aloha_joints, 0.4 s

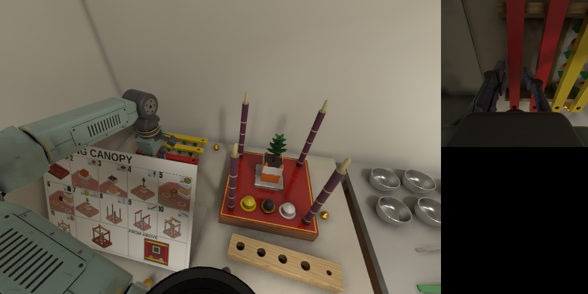R joints -59 107 98 102 74 79 78, 722 77 824, -1 0 -100, 88 -47 -1, 36. Torso joints 613. Base. Head -14 44. Camera 235 -20 1346, 69 -18 -70, -25 -97 0
[-1.038, 1.866, 1.714, 1.786, 1.299, 1.383, 1.357, 0.30, 0.613, 0.000, 0.000, 0.000, -0.249, 0.772]

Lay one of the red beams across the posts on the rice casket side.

[-1.037, 1.853, 1.730, 1.779, 1.315, 1.371, 1.363, 0.30, 0.613, 0.000, 0.000, 0.000, -0.249, 0.772]
